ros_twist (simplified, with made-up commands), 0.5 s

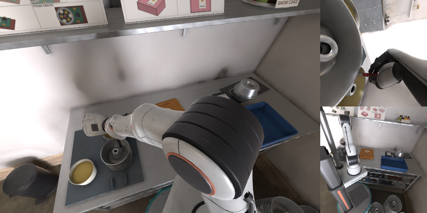R 222 670 1006, 53 47 -70, -63 77 4, 6, tips 19 53 176, 34 80 177, 10 82 180, -14 62 79, -31 60 72. Base. Head 26 50. Camera 9 193 1645, 58 28 -77, 44 -90 0

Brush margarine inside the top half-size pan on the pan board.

twist: {linear: {x: 0.083, y: 0.011, z: 0.005}, angular: {x: 0.00, y: 0.00, z: 0.00}}
gripper: {position: 0.000}
thumb: {thumb_x: 0.002, thumb_y: 0.000, thumb_z: 0.001}
index: {index_x: 0.000, index_y: 0.000, index_z: 0.000}
middle: {middle_x: 0.000, middle_y: 0.000, middle_z: 0.000}
ring: {ring_x: 0.000, ring_y: 0.000, ring_z: 0.000}
little: {little_x: 0.000, little_y: 0.000, little_z: 0.000}
cmd_vel: {linear: {x: 0.000, y: 0.000}, angular: {z: 0.000}}
head: {pan: 0.00, tilt: 0.00}
